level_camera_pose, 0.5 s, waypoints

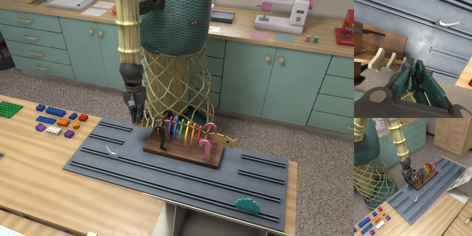R -168 801 924, 1 100 0, -95 1 32, 6. Base. Camera 935, 0 66 75, 100 1 0
R458700481501600500405501532006 B500500500

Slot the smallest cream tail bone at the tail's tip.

R458703481501600499405501532000
